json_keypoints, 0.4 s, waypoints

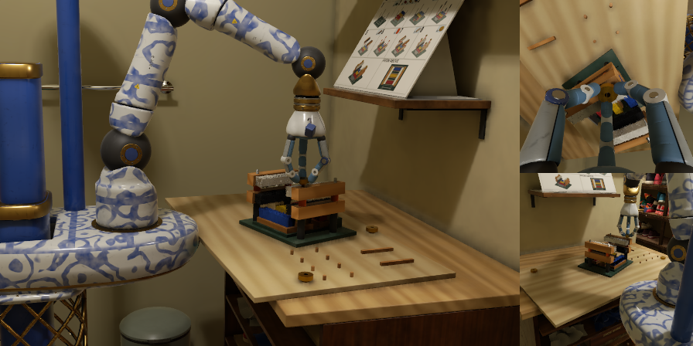R 447 -109 172, 0 -1 -100, -72 69 0, 23, tips 0 -19 146, 18 10 146, -17 10 146. Base. Camera -7 -1385 445, 26 95 -20, 97 -26 3
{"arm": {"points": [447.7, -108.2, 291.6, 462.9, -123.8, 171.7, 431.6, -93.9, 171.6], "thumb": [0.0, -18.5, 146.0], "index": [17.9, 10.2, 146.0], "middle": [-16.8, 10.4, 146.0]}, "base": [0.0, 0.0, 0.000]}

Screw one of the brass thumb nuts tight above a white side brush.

{"arm": {"points": [447.9, -108.4, 290.0, 455.4, -120.7, 170.0, 439.3, -97.1, 170.0], "thumb": [0.0, -9.2, 141.9], "index": [5.4, 3.0, 139.4], "middle": [-5.0, 3.2, 140.0]}}
